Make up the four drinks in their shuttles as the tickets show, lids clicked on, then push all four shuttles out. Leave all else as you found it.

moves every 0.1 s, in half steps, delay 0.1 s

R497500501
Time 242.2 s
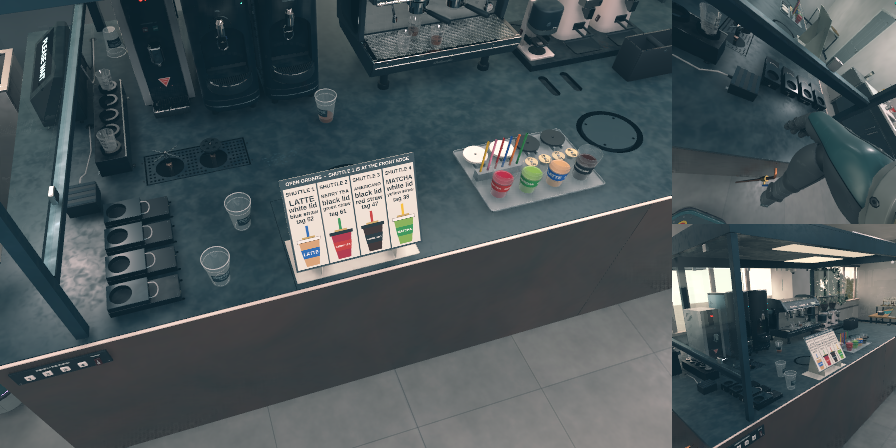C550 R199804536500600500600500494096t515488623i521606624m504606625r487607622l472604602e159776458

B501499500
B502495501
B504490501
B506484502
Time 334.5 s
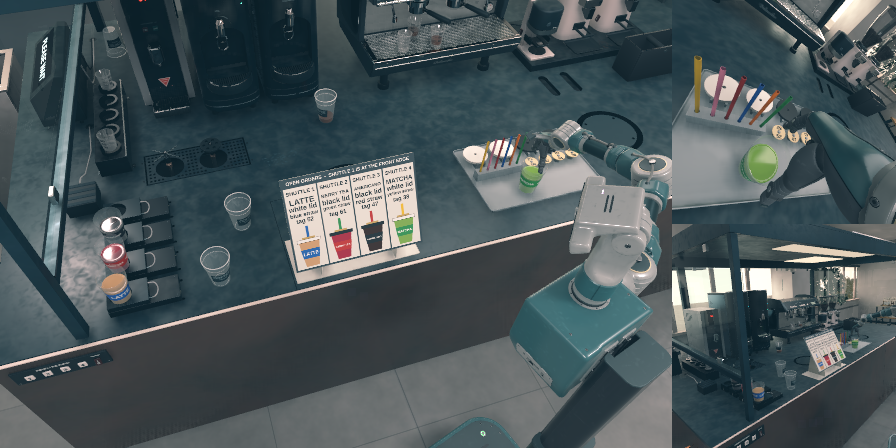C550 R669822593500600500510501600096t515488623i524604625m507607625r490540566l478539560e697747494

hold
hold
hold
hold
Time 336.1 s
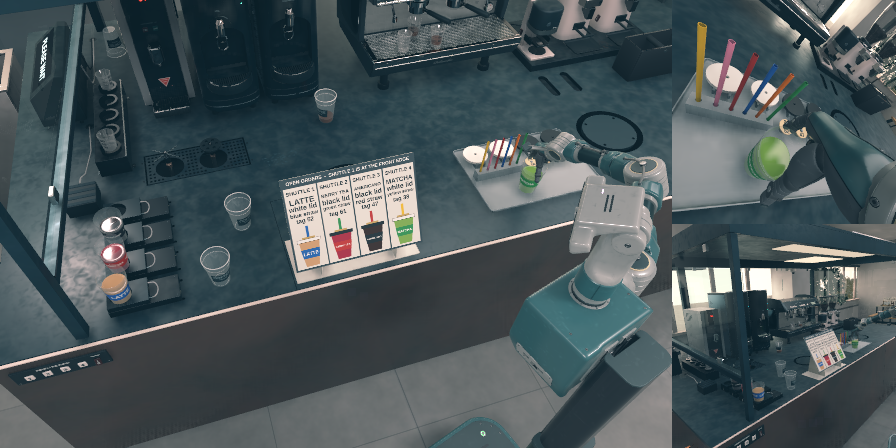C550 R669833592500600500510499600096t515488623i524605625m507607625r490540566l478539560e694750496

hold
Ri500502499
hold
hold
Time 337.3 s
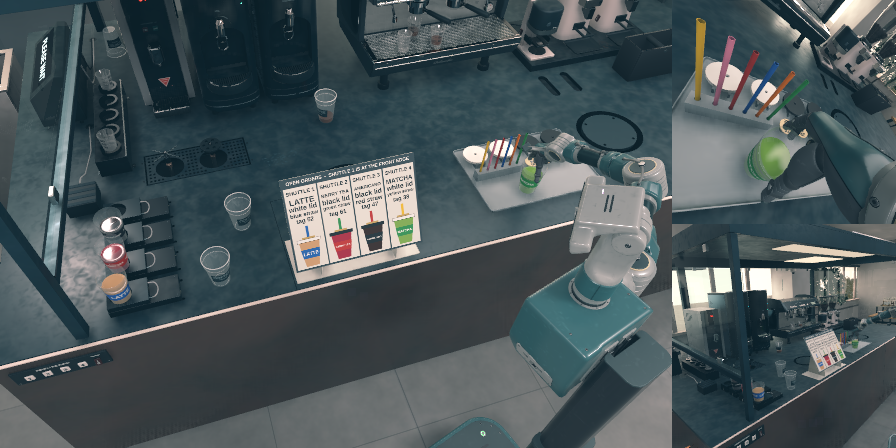C550 R669834592500600500510499600090t515492624i524602625m506592625r490540566l478539560e694750496

R498486495t500520503m500492499
R499468496i499491502m500490499r500500497l501500497
R499444496i499489502m500489499r500500497
R500422494t500513501l500500498
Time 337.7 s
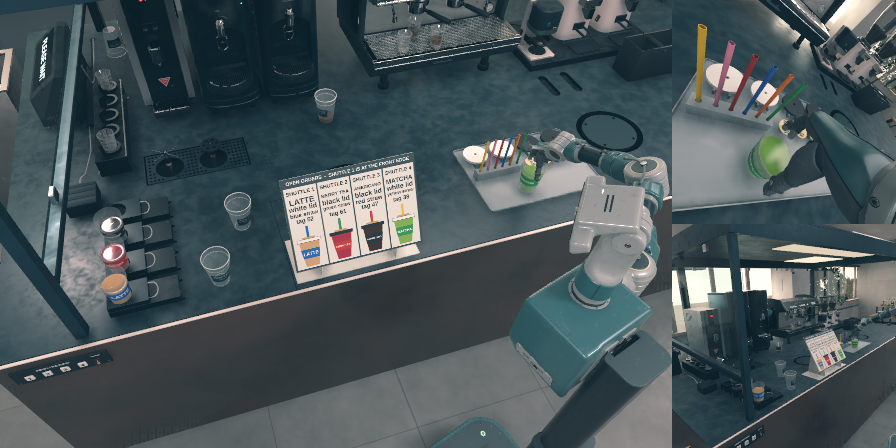C550 R669830592500600500510500600081t515500626i524600626m506592625r490540562l479539556e696748494

R498406493r500500497l500500498
R498398495e511470491
R498394495i500495501m500490499r500501497l500501498e506466496
R496394492498498499500
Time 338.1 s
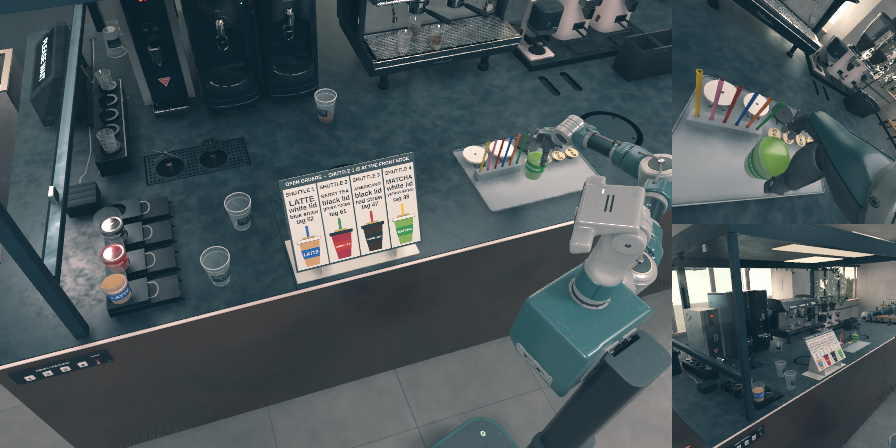C550 R669813592500600501510499600077t515502626i523596627m506591625r490540560l479539554e700743492

R492396487498496499500
R484398480499494502500r499501499l500501498
R474402470500490500500
R463408460500486500500
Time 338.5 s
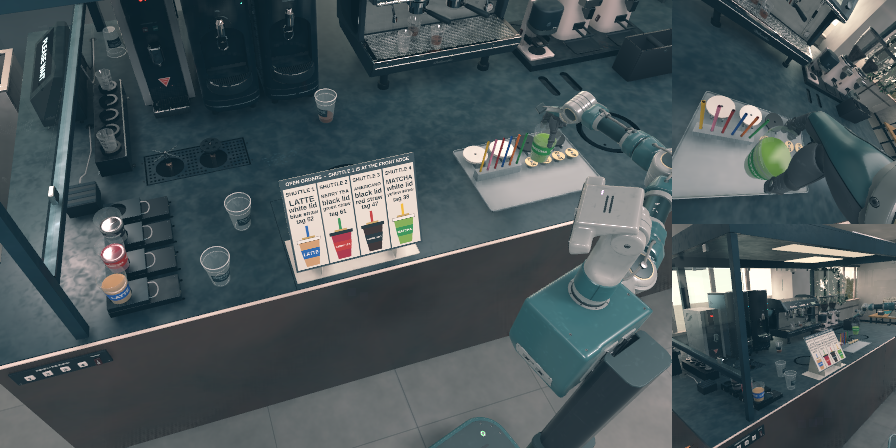C550 R666788589500600500506500600077t515502626i524596627m506590625r490541557l478541552e703737489

R462424457500486500500r500501499l500501499
R466444463498488499500e505484493
R479464474498490499500e501486496
R489482488t499510501r500502499
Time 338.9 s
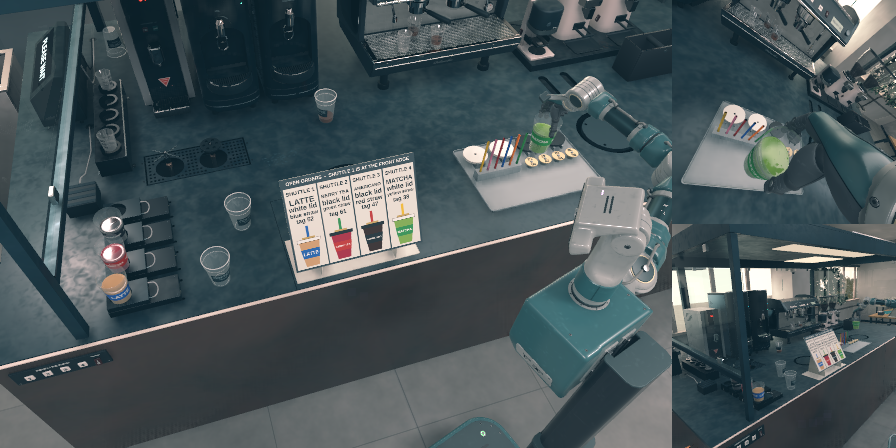C550 R660775582500600500498500600077t515502626i524596627m507590625r490542556l478542551e705734487

hold
hold
Rt500513500i499492501m500489499
hold
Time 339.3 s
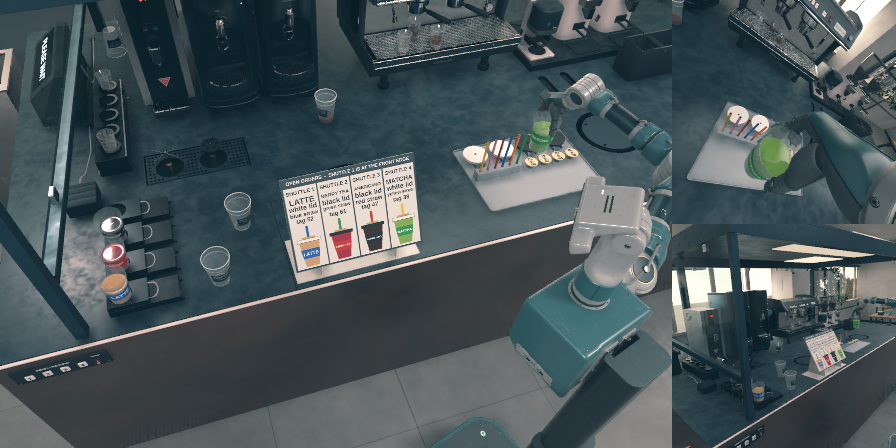C550 R659773582500600500496500600077t514501626i524596627m506590625r490543556l478542551e705733487

hold
hold
hold
hold
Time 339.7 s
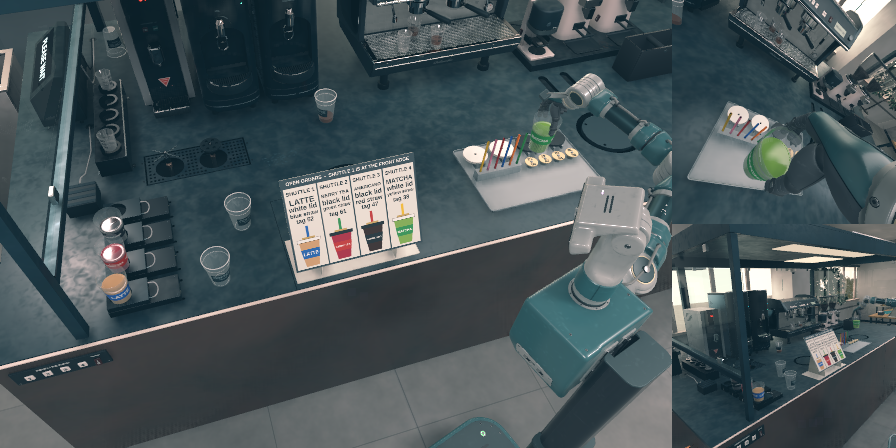C550 R659773581500600500496500600074t514503625i523594627m507589626r490543556l478542551e705733487

hold
B503502501
B507506504
B511510506
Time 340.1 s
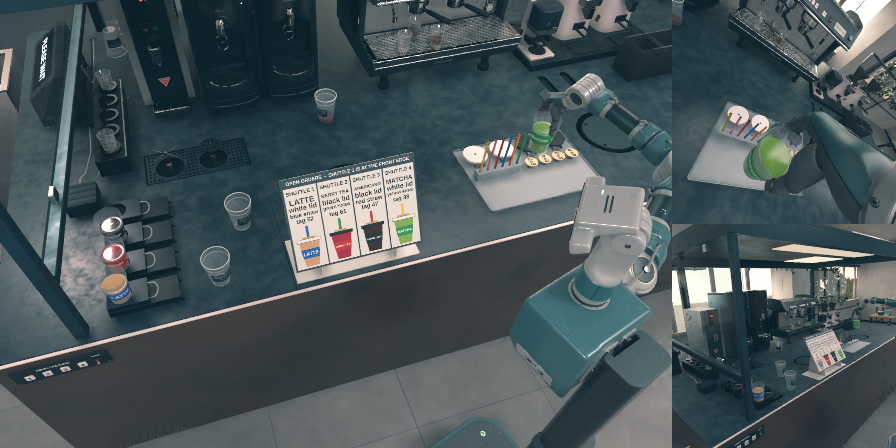C550 R658773582500600500495500600074t514503625i523594627m507589626r490543556l478542551e703733488

B515513509
B520516511
B524520512
B527523514
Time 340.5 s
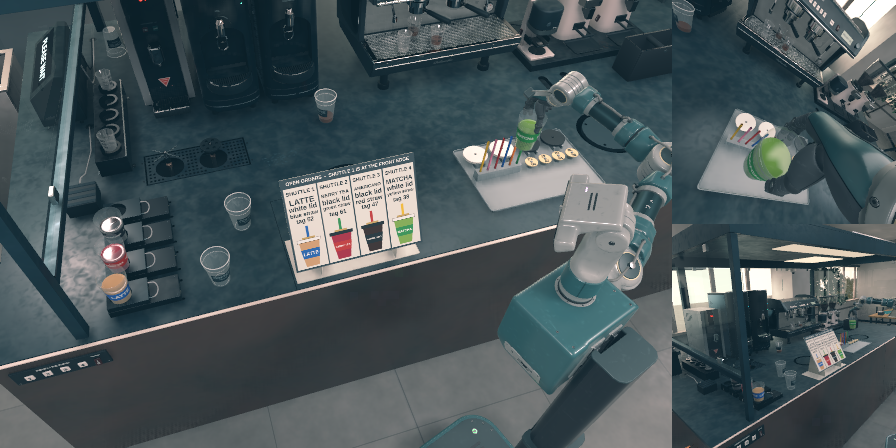C550 R645773585500600500493500600074t514503625i523594627m507589626r490543556l478542551e694733492

B529525516
B532528518
B536531519
B539533521
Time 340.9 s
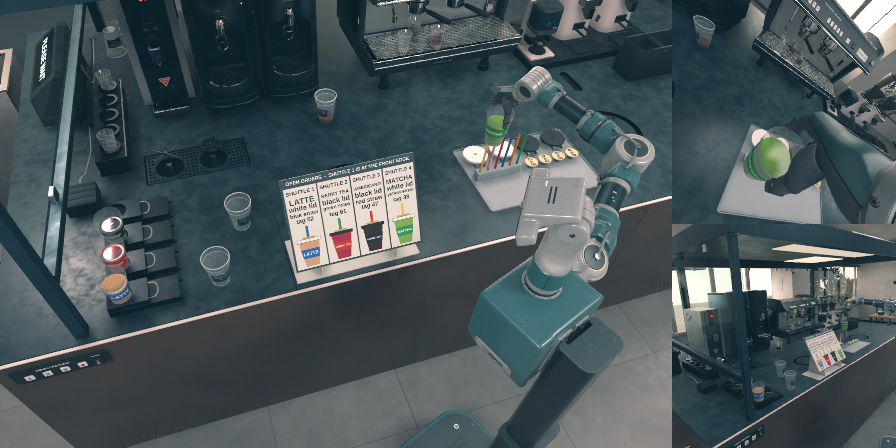C550 R620773590500600500488500599074t514503625i523594627m507589626r490543556l478542551e673733499

B542536523
B544538525
B547540525
R500496494 B548542526
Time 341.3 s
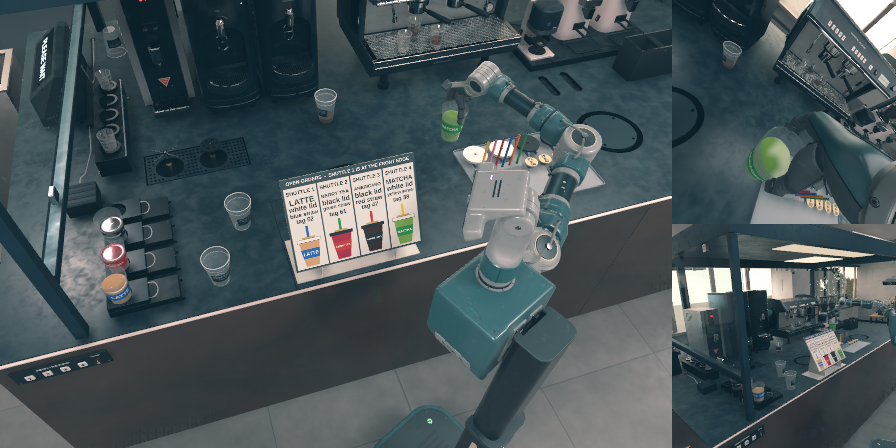C550 R578773597500600500481500598074t514503625i523594627m507589626r490543556l478542551e634733511

B550544527
B551545529
B553546529
B554547529
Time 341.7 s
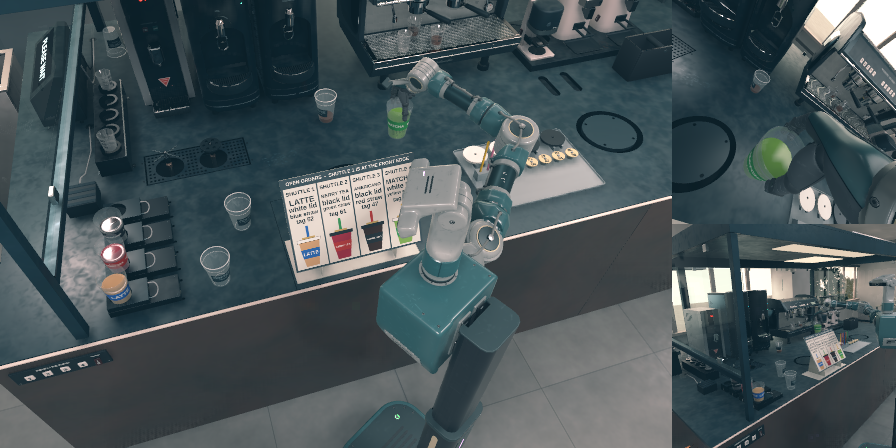C550 R539773599500600500474500596074t514503625i523594627m507589626r490543556l478542551e605733517

B554547529
B554548530
B555548530
B555548530
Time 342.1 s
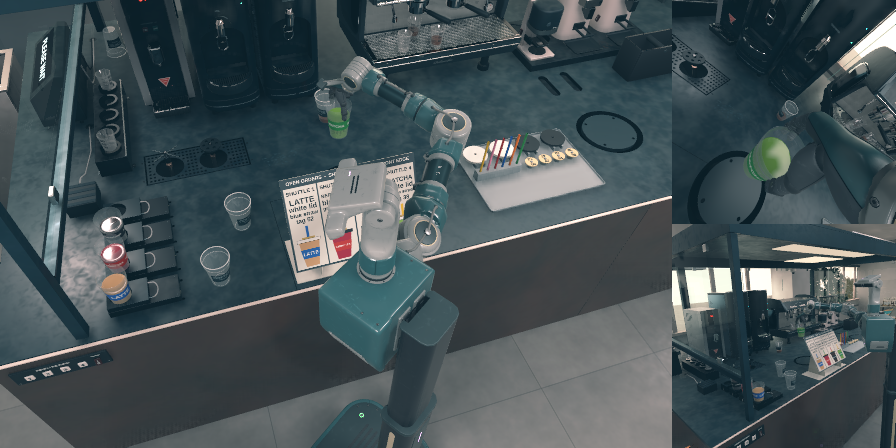C550 R490773599500600500465500594074t514503625i523594627m507589626r490543556l478542551e563733523

Rt501513501m499490500 B554547530
B553547530
B553546529
B551544528
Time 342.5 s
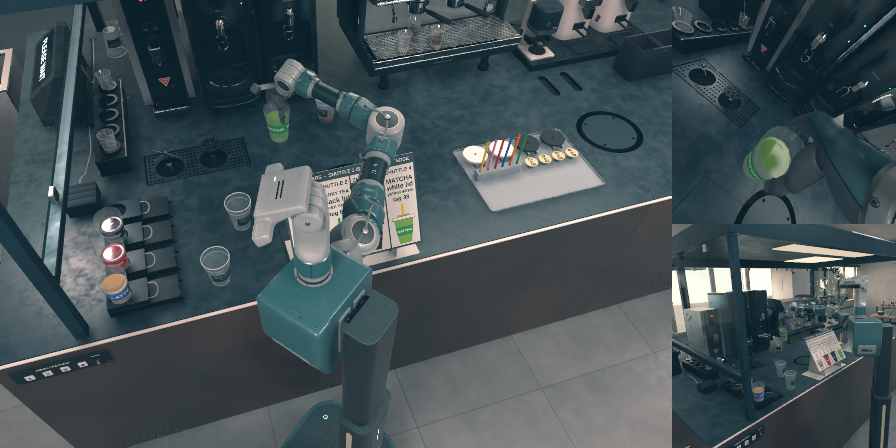C550 R440773594500600500457500590074t515503625i523594627m506589626r490543556l478542551e521733525

B550543527
B548541526
B546540525
B543538524
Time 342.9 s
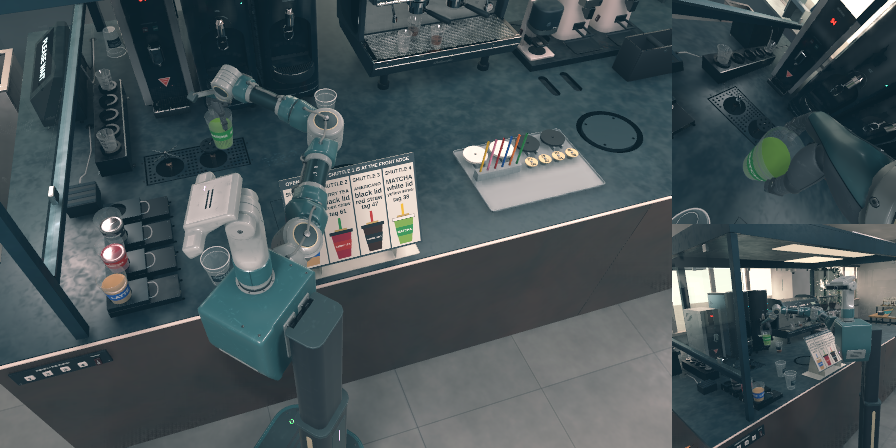C550 R396773586500600500449500586074t515503625i523594627m506589626r490543556l478542551e482734524

B541535522
B538532520
B535530519
B532528518
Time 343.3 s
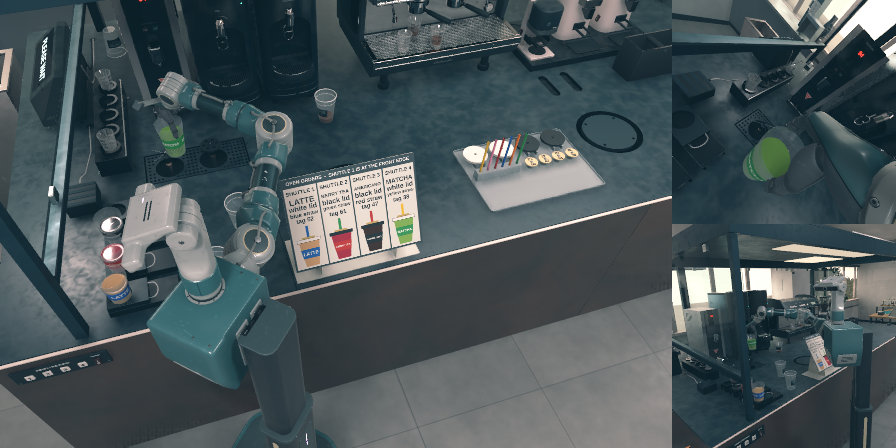C550 R356773575500600500443500582074t515503625i523594627m506589626r490543556l478542551e443734519

Rt499513501m501490499 B529525516
B526521514
B522518511
B518515509
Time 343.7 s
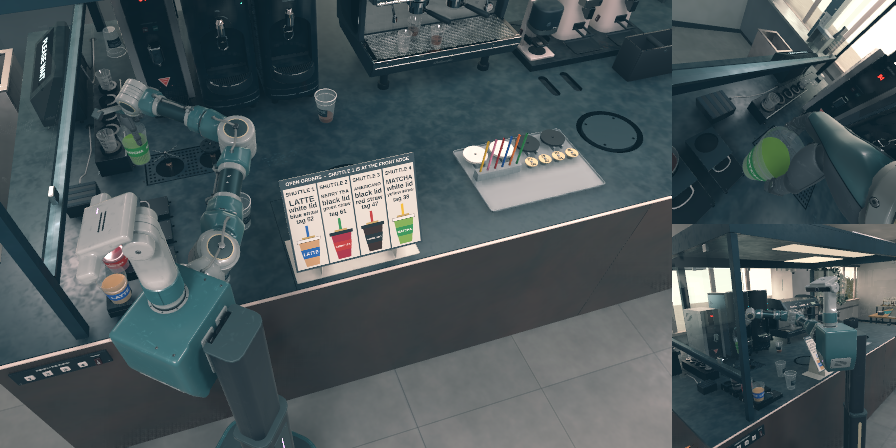C550 R335773568500600500440500580074t515503625i523594627m506589626r490543556l478542551e427734516

B514512508
B511509506
B507506503
hold
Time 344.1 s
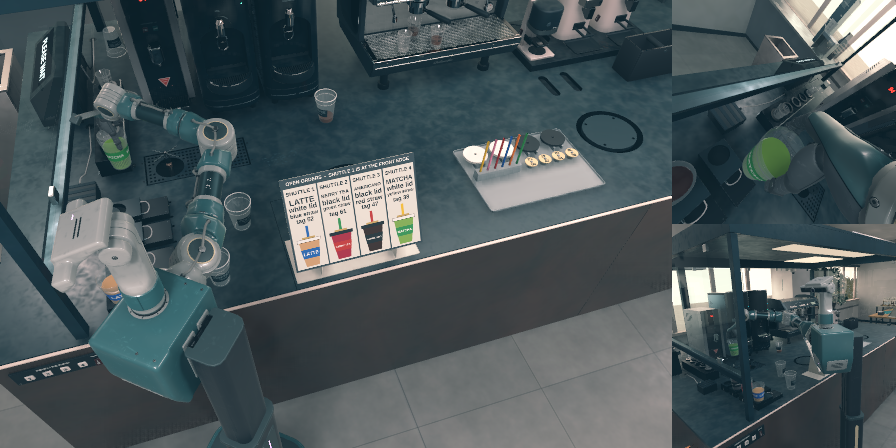C550 R322773563500600500438500578074t514503625i523594627m507589626r490543556l478542551e416734514

hold
hold
hold
hold
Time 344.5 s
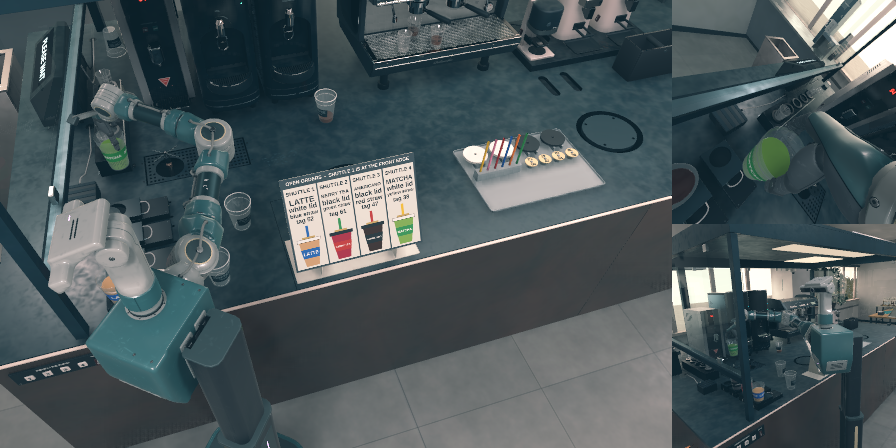C550 R322773563500600500438500578074t514503625i523594627m507589626r490543556l478542551e415734514

hold
hold
hold
hold
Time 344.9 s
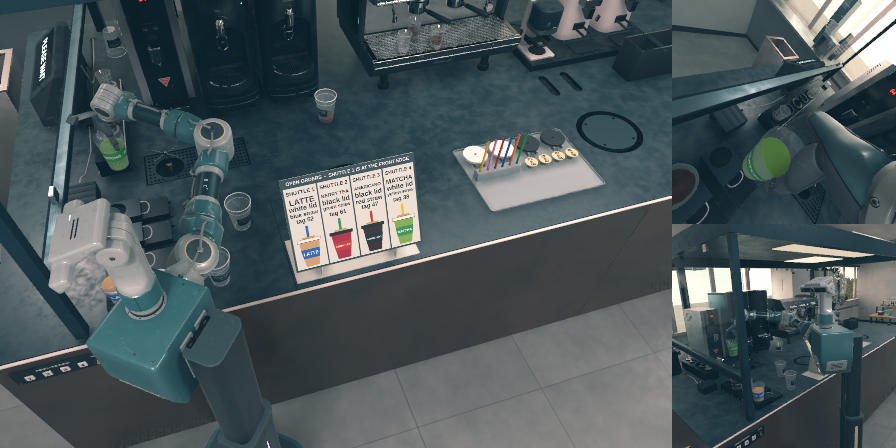C550 R321773563500600500437500578074t514503625i523594627m507589626r490543556l478542551e414733514

R505520480500498500500
R505548466502496501500
R506576464
R506592470501498503500
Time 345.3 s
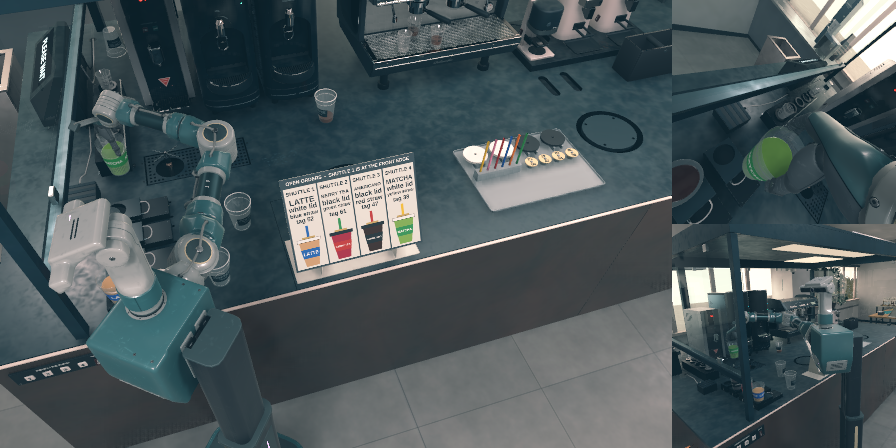C550 R322778560500600500436500577074t514503625i523594627m507589626r490543556l478542551e417736514

R503600484503498503500
R504598495504500501500
R503580499504500501500e489510502
R501558496
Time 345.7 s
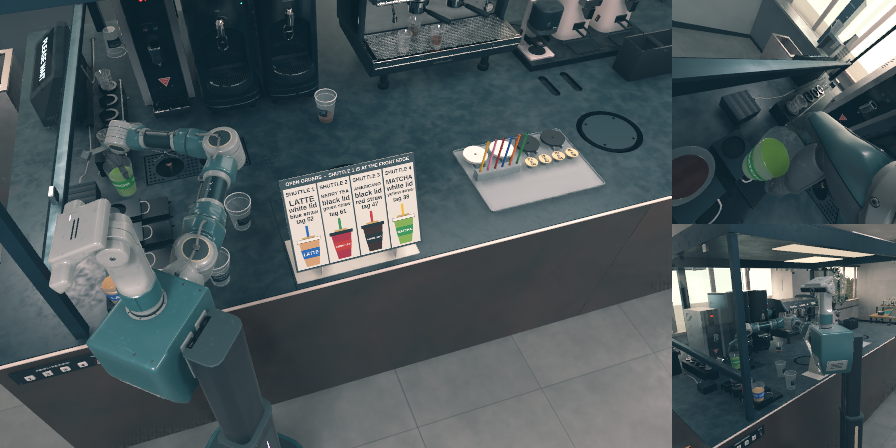C550 R322802556499600502436498576074t514503625i523594627m507589626r490543556l478542551e419742515

R501534496t501513501m499490499
R502522494
R501508496
hold
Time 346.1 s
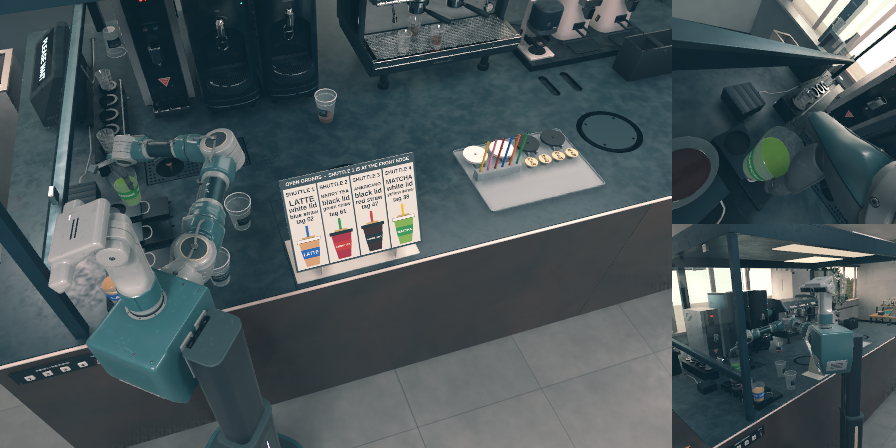C550 R322810556499600503435497576074t515503626i523594627m506589626r490543556l478542551e418743515

hold
hold
hold
hold
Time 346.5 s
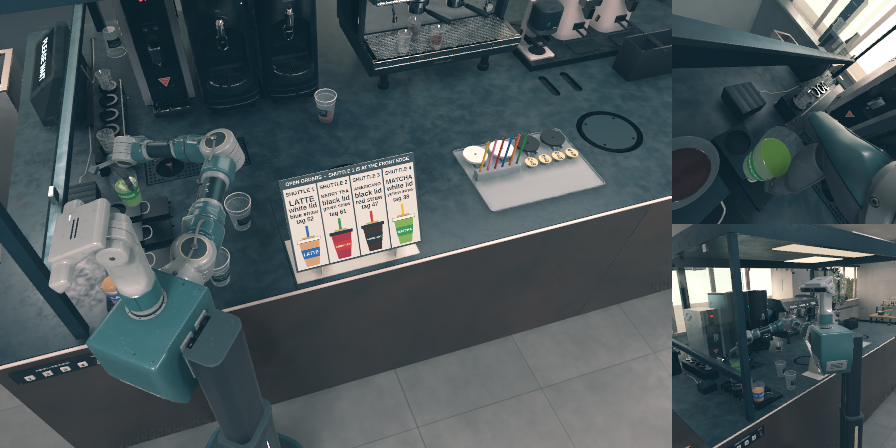C550 R322810556499600503435497576074t515503626i523594627m506589626r490543556l478542551e418743515

hold
hold
R499496497
hold
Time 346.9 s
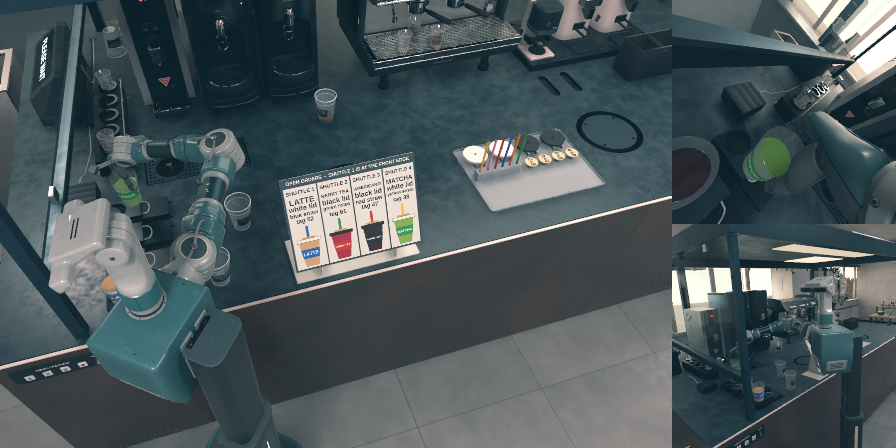C550 R322810556499600503435497576074t515503626i523594627m506589626r490543556l478542551e418743515

hold
hold
R479502495
R451506494
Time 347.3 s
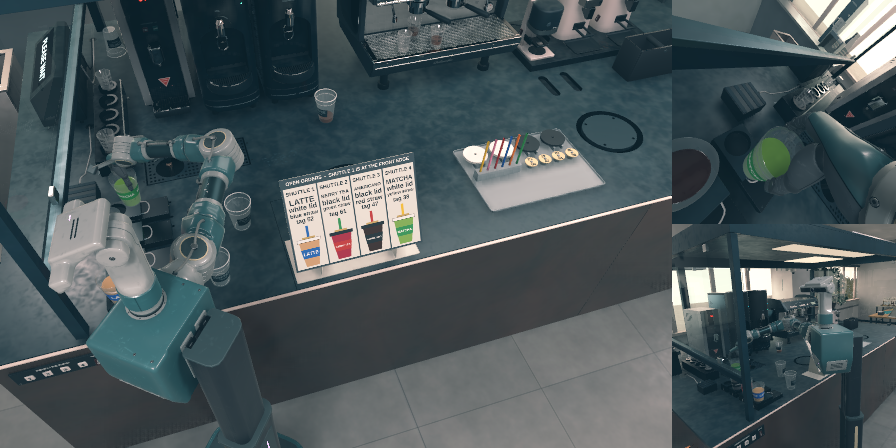C550 R322810557499600503435497576074t515503626i523594627m506589626r490543556l478542551e418743515

R431510493
R426514493498500499500
R444530495
R470542496e447510494
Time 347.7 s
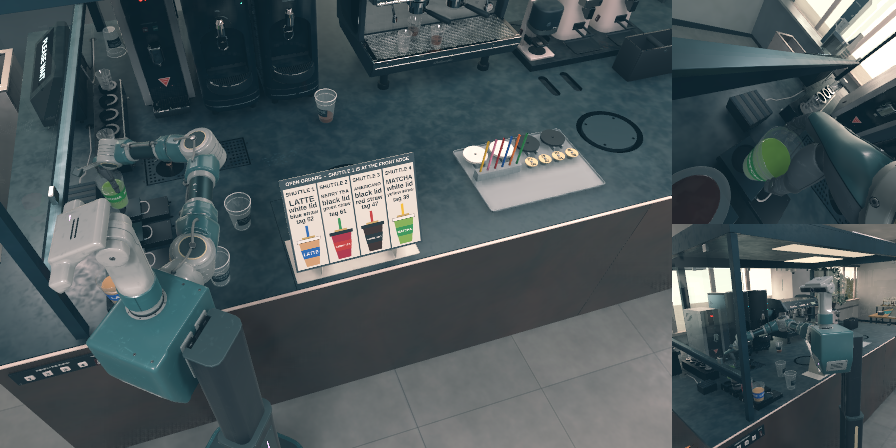C550 R307814556499600502435498576074t515503626i523594627m506589626r490543556l478542551e400743514

R491544497t499513501i500494501m501490499
R501538498
R503534497
R501528496
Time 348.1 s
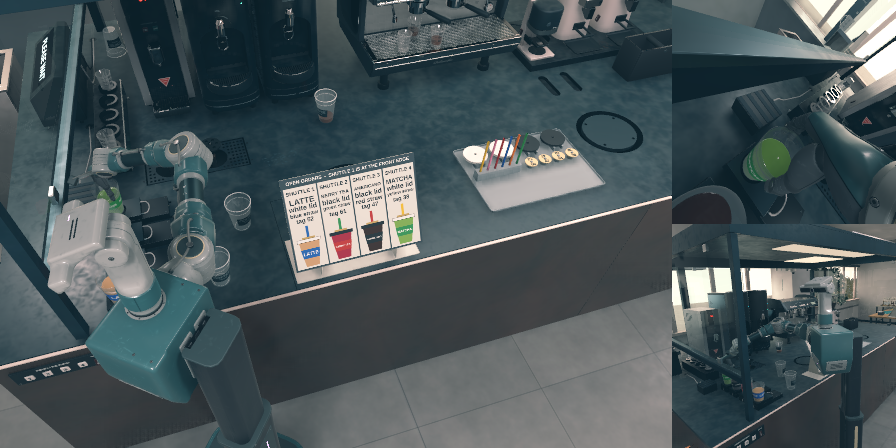C550 R304823556499600502435498576074t514503626i523594627m506589627r490543556l478542551e396744513

R502514494
R502502494
R503502497
hold
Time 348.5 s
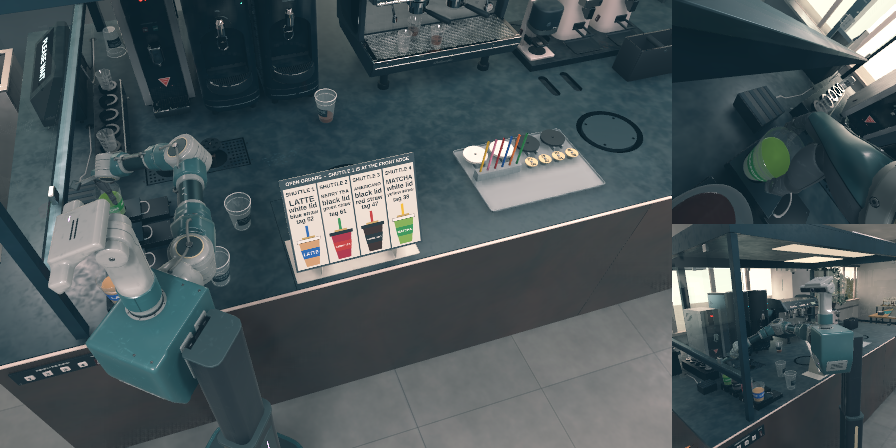C550 R304827556499600502435497576074t514503626i524593627m506589626r490543556l478542551e395746513

hold
hold
hold
hold
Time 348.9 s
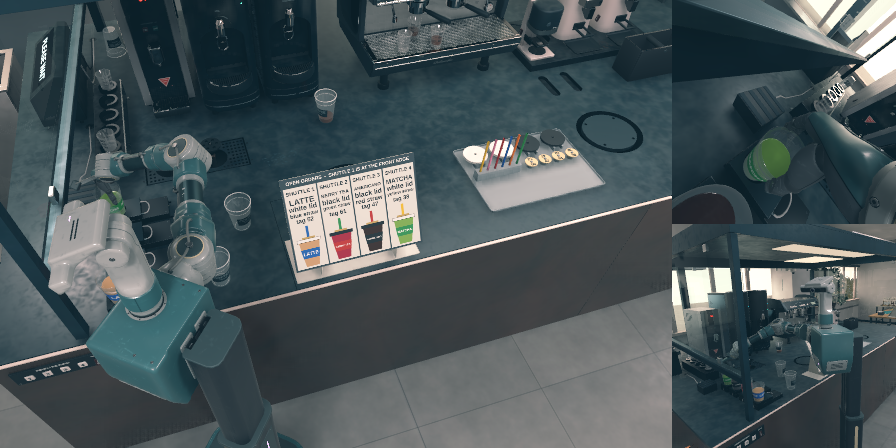C550 R304827556499600502435497576074t514502626i524593627m506589626r490543556l478542551e395746513

Rt500507500i500497500m500495499
Rt501500500i500499500m500499500
Rt500499500i500501500m500501500
Rt500499500i500502500m500502500
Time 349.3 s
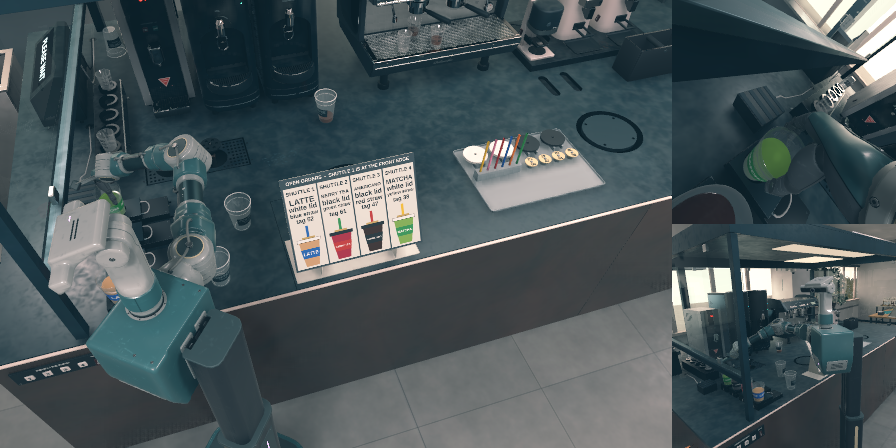C550 R304827556499600502435498576075t514502625i524593627m506589626r490543556l478542551e395746513

Rt500499501i500503500m500502500
R501494496t500499501i500502500m500503500
R501470496t501493499i500506499m500513500r500498504l500499503
R503444497t501492498i499507498m500517499r500499503
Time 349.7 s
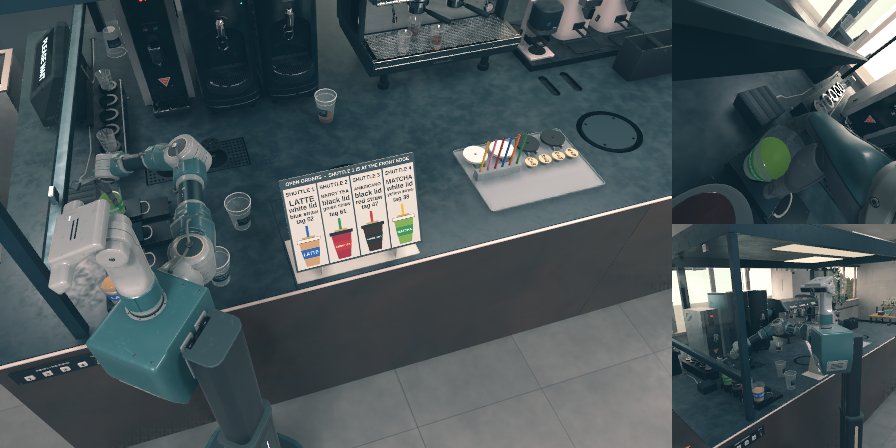C550 R304826556499600502435498576086t514495625i524599626m506593626r490543556l478542551e395745513

R513418498500504500500t501491498i499507498m500513499r500498507l501498506e525470502
R531406502500508500500t501495499i500503499m500504499r500499504l501499503
R559422508500516500500r500500504
R583450516500526500500r500500502l500500502
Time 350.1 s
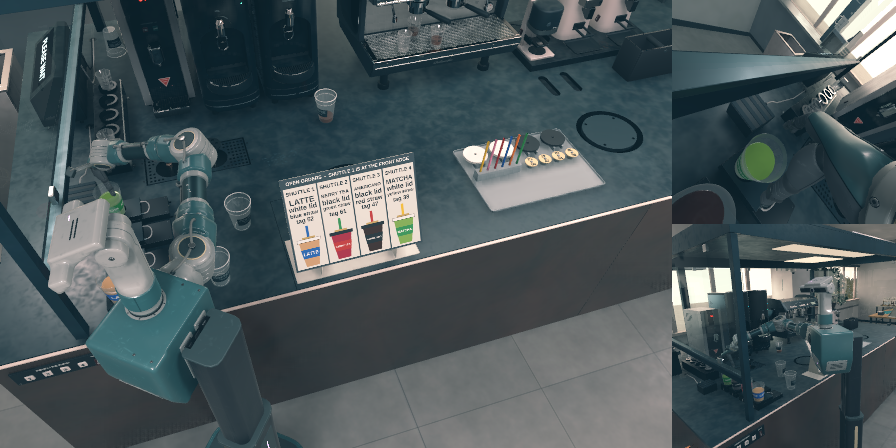C550 R307811557499600502438497578096t515488623i523605624m506608626r490541562l478540556e401740514

R598472522498530499500t500501500r500500502
R602484523498532499500r500500502
R604490523498532499500r500500502l500500502
R603488521498532499500r500499501
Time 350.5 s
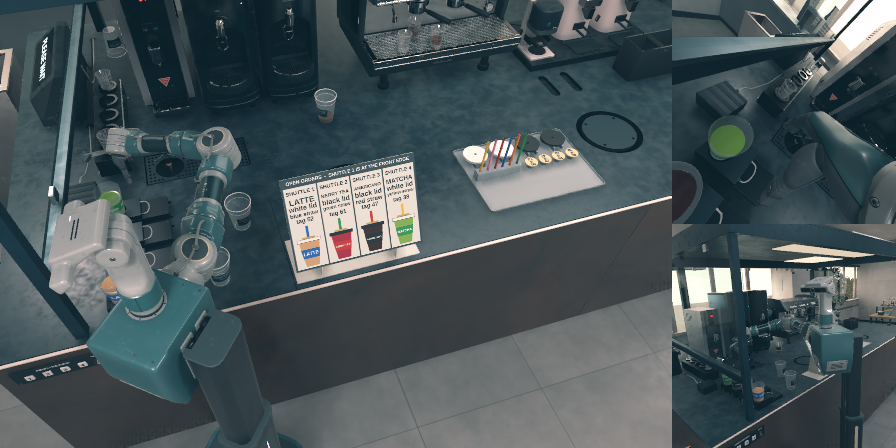C550 R327804562499600502456498590096t515488623i524606624m506607626r490541564l478540558e418741515

R605488522499532497500r500499501
R605488522499532497500l501499501
R605490522498532499500
R602490523500532500500
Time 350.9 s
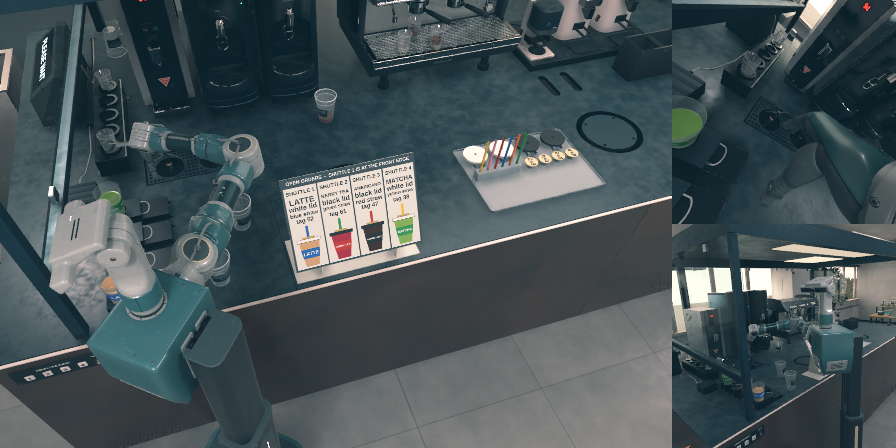C550 R352801568500600501481499598096t515488623i524606624m506607626r490540566l479539560e437748511

R602490523500532500500
R603488521498530499500
R605488522498530499500e544530477
R600488522499530497500
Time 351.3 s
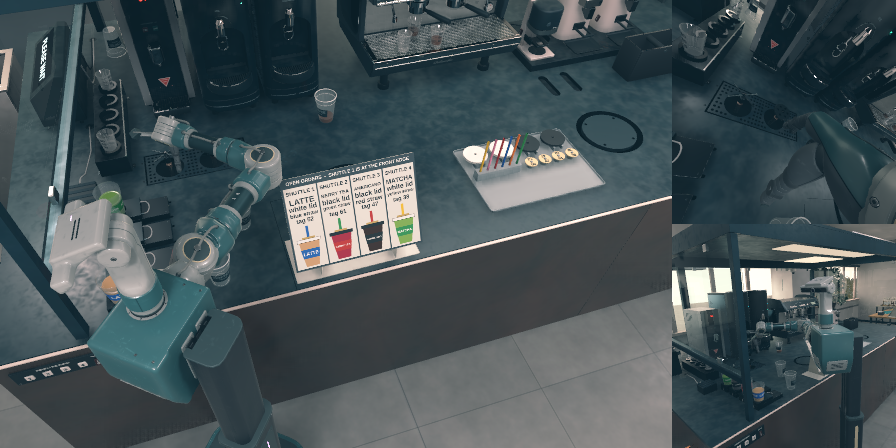C550 R374799573500600500505500600096t515488623i524606624m506607626r490540566l479539560e449753507

R581492516499526497500
R560494510501520498500
R532496505500510500500
hold
